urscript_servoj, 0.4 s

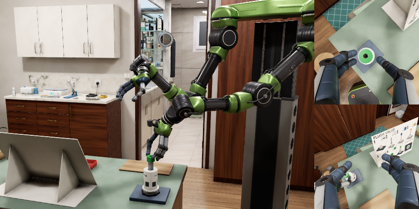R joints 33 23 110 62 -102 69, 643 -403 1201, 78 -1 -62, -1 -100 0, 70, tips 0 -44 146, 12 43 147, -12 43 147. L joints -37 43 47 35 -60 84, 659 -250 981, 45 -13 -88, -38 -93 -5, 45, tips 0 32 145, 12 -31 146, -12 -31 146. Torso joints 727. Base. Camera 1543 442 1399, -78 -59 -18, -60 80 1
servoj([0.5757, 0.3957, 1.9204, 1.0845, -1.7729, 1.2111]) # right
rq_move(114) # right
set_thumb([0.000, -0.044, 0.146]) # right
set_index([0.012, 0.043, 0.147]) # right
set_middle([-0.012, 0.043, 0.147]) # right
servoj([-0.6407, 0.7501, 0.8258, 0.6069, -1.0502, 1.4692]) # left
rq_move(164) # left
set_thumb([0.000, 0.032, 0.145]) # left
set_index([0.012, -0.031, 0.146]) # left
set_middle([-0.012, -0.031, 0.146]) # left
set_torso([0.727])
set_base([0.000, 0.000, 0.0000])

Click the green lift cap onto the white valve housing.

servoj([0.5754, 0.3951, 1.9212, 1.0845, -1.7727, 1.2114]) # right
rq_move(113) # right
set_index([0.012, 0.044, 0.147]) # right
servoj([-0.6706, 0.4159, 1.4978, 0.5504, -1.1432, 1.5439]) # left
rq_move(148) # left
set_thumb([0.000, 0.035, 0.145]) # left
set_index([0.012, -0.034, 0.146]) # left
set_middle([-0.012, -0.035, 0.146]) # left
set_base([0.000, 0.000, 0.0003])
